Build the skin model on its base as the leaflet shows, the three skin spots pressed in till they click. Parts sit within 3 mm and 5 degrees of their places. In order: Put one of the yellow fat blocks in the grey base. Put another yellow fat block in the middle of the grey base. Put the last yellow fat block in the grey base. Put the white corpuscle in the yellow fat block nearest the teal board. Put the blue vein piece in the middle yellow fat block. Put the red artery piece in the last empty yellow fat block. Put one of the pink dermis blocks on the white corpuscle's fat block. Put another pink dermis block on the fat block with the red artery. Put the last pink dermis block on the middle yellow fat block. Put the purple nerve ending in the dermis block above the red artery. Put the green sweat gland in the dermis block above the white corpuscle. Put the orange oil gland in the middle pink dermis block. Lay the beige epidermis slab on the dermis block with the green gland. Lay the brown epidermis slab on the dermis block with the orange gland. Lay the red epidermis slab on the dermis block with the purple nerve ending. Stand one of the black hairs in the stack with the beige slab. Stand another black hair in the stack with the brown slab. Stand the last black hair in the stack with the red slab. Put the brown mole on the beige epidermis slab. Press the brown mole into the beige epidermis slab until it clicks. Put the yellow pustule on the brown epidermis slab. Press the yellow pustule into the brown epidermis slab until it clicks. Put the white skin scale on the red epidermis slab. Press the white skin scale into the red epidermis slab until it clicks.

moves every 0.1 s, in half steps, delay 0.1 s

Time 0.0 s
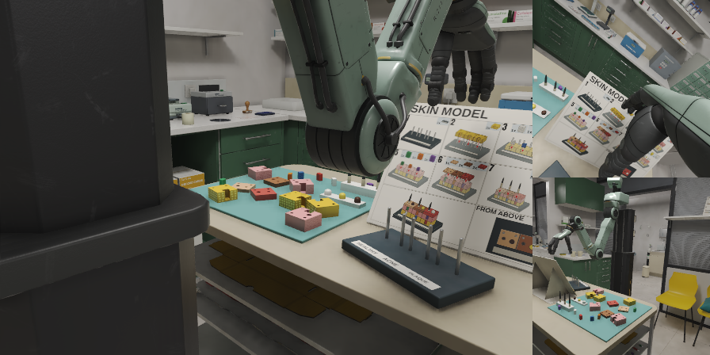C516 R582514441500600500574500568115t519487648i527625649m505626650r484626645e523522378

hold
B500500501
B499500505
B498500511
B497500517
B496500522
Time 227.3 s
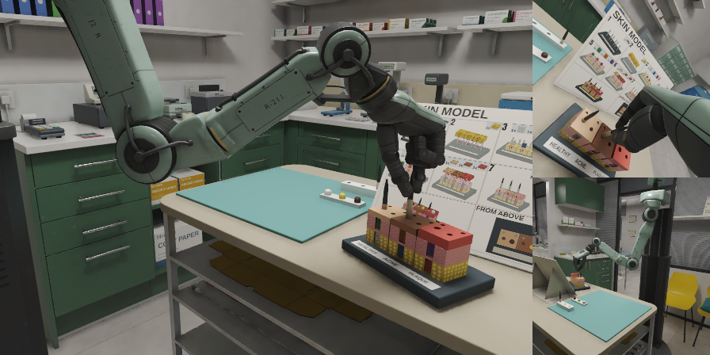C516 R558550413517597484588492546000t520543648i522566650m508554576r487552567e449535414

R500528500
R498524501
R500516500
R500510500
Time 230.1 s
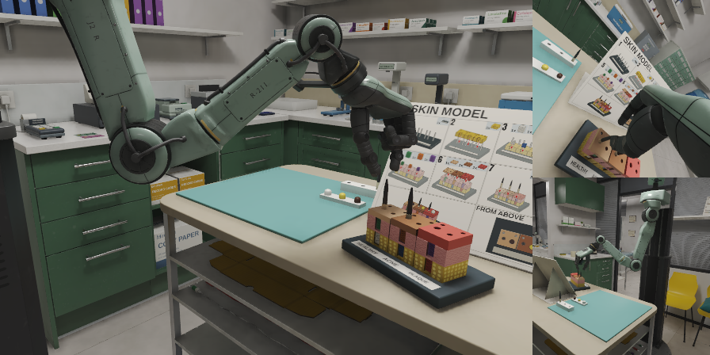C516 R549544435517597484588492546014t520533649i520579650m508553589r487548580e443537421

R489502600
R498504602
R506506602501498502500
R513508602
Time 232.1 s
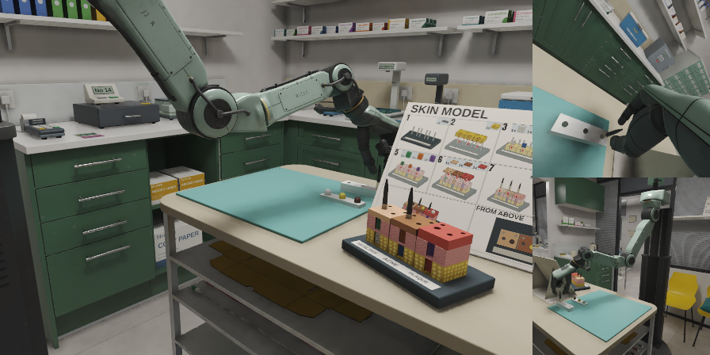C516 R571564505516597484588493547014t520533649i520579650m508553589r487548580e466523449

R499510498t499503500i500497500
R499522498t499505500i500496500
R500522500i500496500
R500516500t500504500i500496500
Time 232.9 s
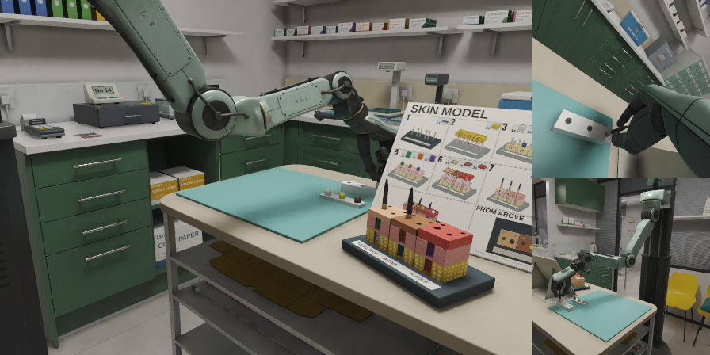C516 R571569505516597485588493547002t519541649i521572650m508553589r487548580e466524448

Rt500504500i501495500
Rt500504500i500495500
Rt500501500i500499500
R500498500t501504498i501495498m500500498r500500499
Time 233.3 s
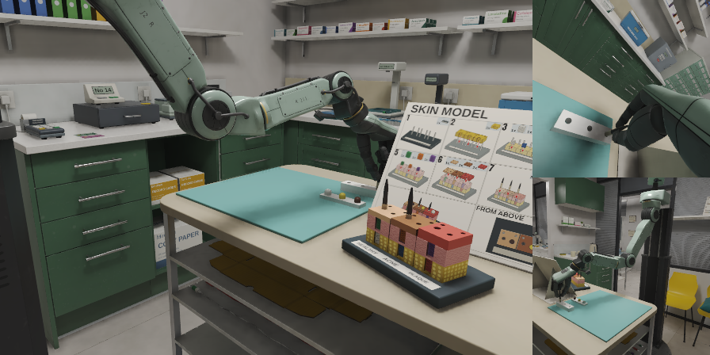C516 R571569505516597485588493547000t519544649i522568651m508553589r487548580e466524448

R500486500t501507497i501493497m500499496r500500496
R500468500
R500454500t501508498i501493498m500500496r500500496
R496446499m500500496r500500497
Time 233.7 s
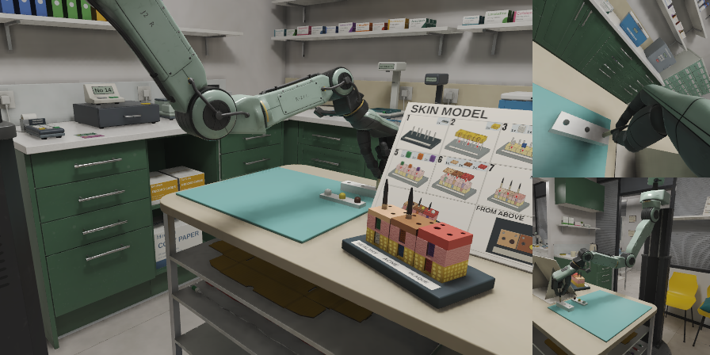C516 R571564505516597485588493547000t520544648i522567650m508552586r487548576e466523449

R474448488m500500496r500500497
R452452475m500500496r500500497
R444456453m500500496r500501497
R449456431
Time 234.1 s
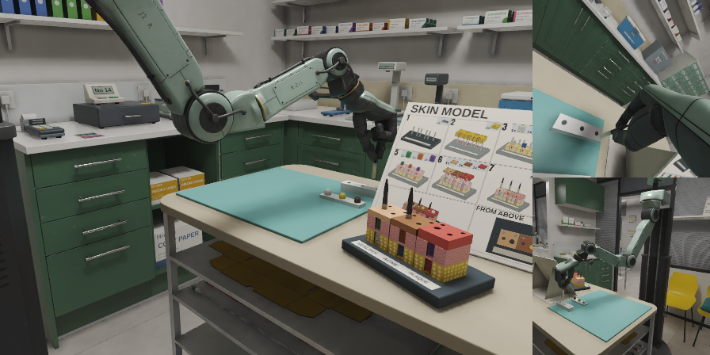C516 R564552501517597485588492547000t520545648i522567650m508552581r487548572e461527445

R458460414m500500496r500501497
R468462409
R475464405
R481466404m500502499r500502498
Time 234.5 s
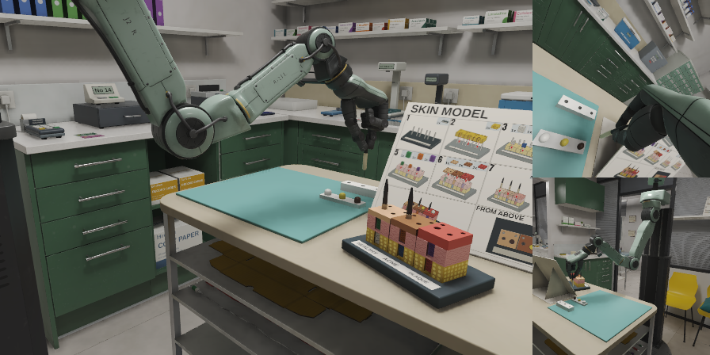C516 R556544485517597485588492547000t520545648i522567650m508553577r487549569e455531438

R486470402
R492472401
R498472399
R502474398
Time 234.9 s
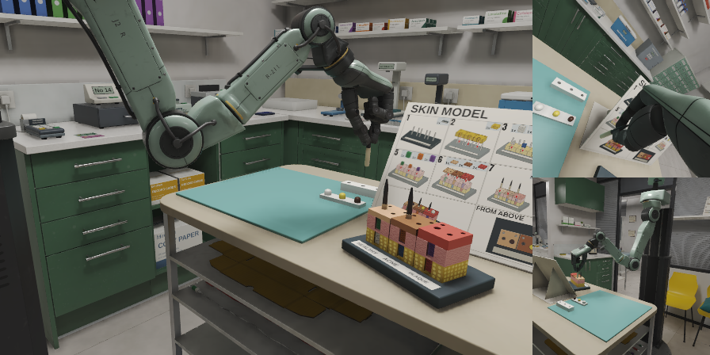C516 R552536461517597485588492547000t520545648i522567650m508554576r487551567e453534428

R506476397
R510478398
R515482399500500500500
R518486398
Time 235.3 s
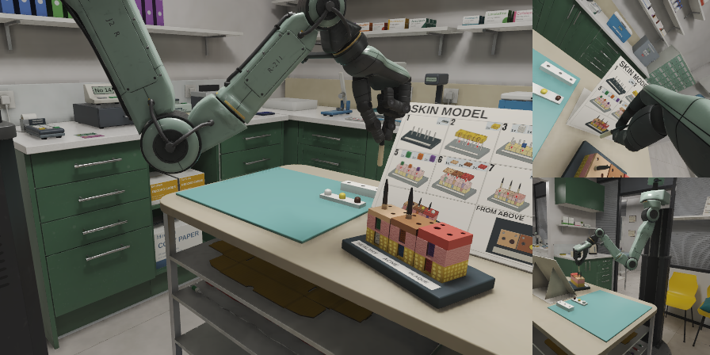C516 R554531438517598485588492547000t520545648i522567650m508554576r487551567e456533421

R523490399
R528494402498500501500
R530504403
R531516407
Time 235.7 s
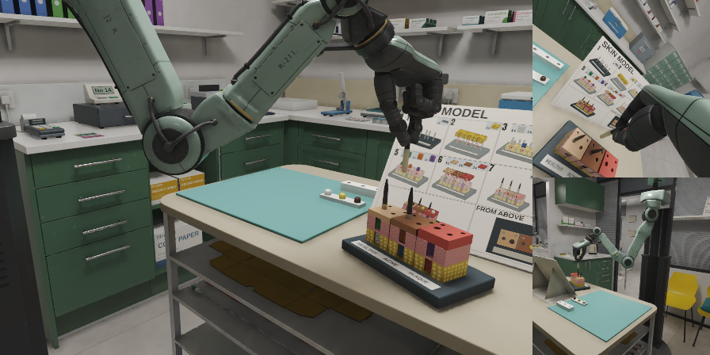C516 R559529416517598485588492547000t520545648i522567650m508554576r487551567e461531412

R529532422500500500500
R522544444
R513544470
R504534491
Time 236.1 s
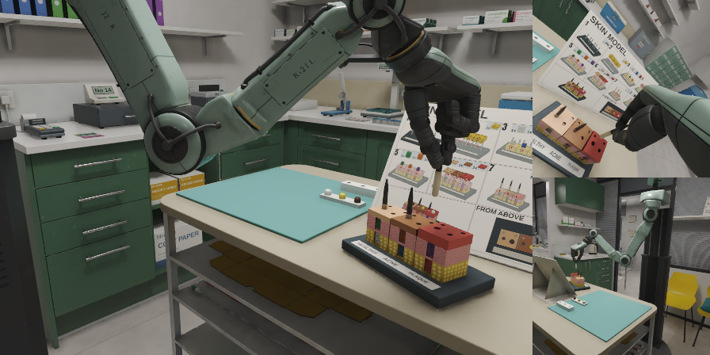C516 R565537400516598486588493548000t520545648i522567650m508554576r487551567e462530407

R500520500
hold
hold
hold
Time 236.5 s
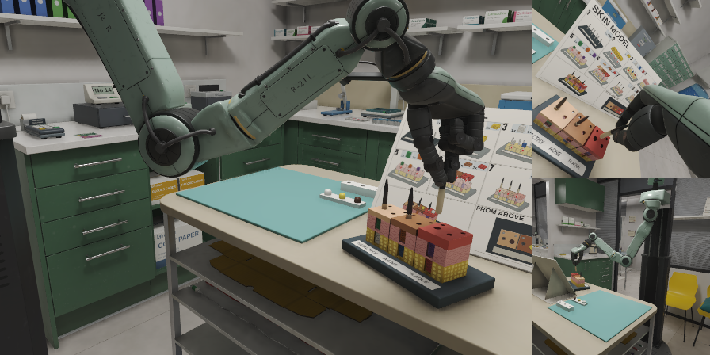C516 R565541400516598486588492548000t520545648i522567650m508554576r487551567e460530408

R500512500502500501500
R500522500503500503500
R499524498502500501500
R499520498
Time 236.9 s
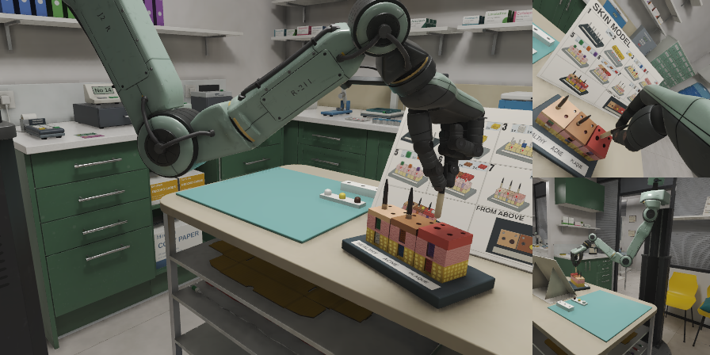C516 R565544399515598487588493548000t520545648i522567650m508554576r487551567e460531408

R500516500
R500512500
R500510500
R498510501
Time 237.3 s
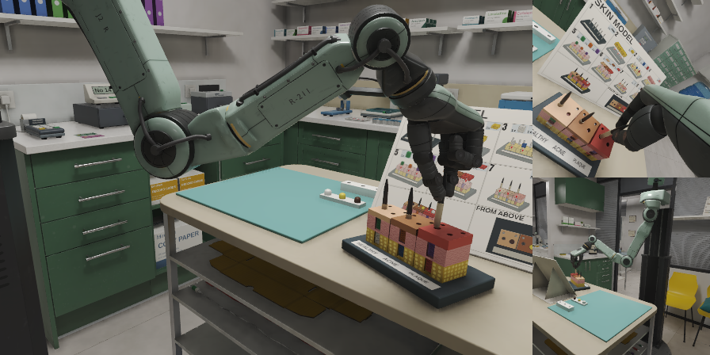C516 R565547399515598487588492548000t520545648i522567650m508554576r487551567e458531408

hold
hold
hold
R500514500
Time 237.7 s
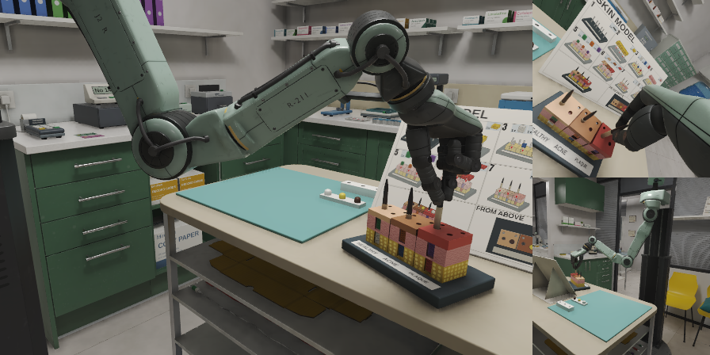C516 R565548399515598487588492548000t520545648i522567650m508554576r487551567e458532408

R500530500
R500534500
R500526500
R500518500
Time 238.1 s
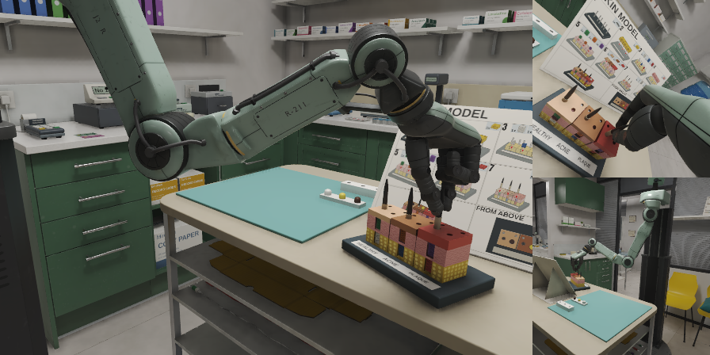C516 R565554399515598487588493547000t520545648i522567650m508554576r487551567e456533409

R500512500
hold
hold
hold
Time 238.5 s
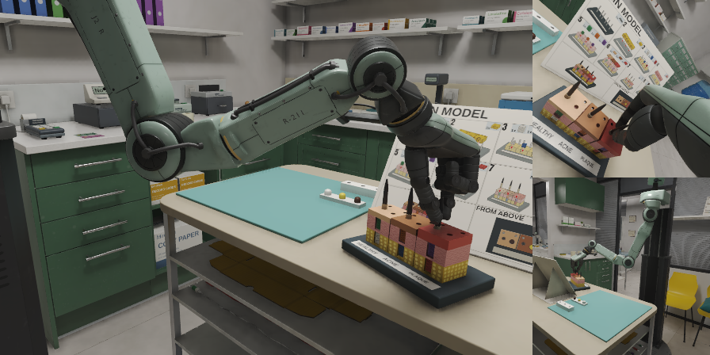C516 R565556399515598487588493548000t520545648i522567650m508554576r487551567e455533409

Rt500503499i500496499
Rt501500500i500499500
Rt500499500i500501500
hold
